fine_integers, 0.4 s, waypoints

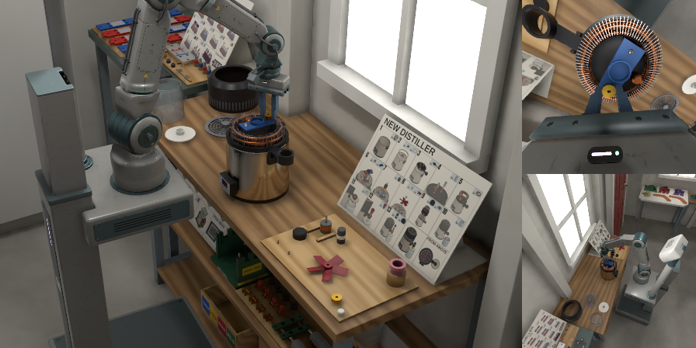R 460 3 248, 0 0 -100, -62 79 0, 25. Base. Camera -460 -1819 1363, 37 75 -55, 90 -44 0
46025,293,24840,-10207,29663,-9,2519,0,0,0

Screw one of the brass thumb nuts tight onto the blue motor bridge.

45939,344,24733,-8245,30268,-15,1218,-3,5,4
